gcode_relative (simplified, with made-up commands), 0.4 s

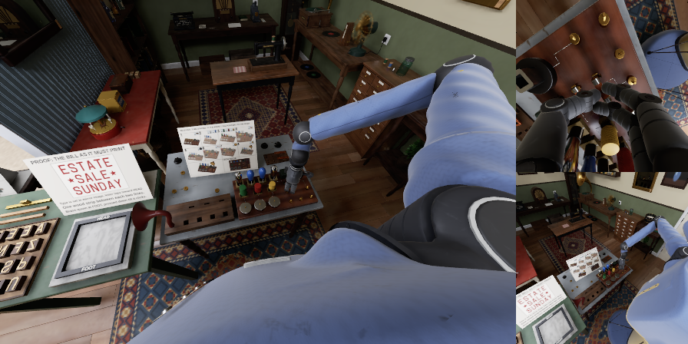R 507 -357 81, 0 -1 -100, -77 64 0, 0, tips 0 -13 176, 15 8 175, -15 -5 163. Base. Head -20 54. Camera 125 -33 886, 54 -20 -82, -34 -94 0

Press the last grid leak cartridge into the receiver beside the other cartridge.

G91 G1 X-0.1 Y0.3 Z-2.9 A0.0 B0.0 C0.0 S0.1
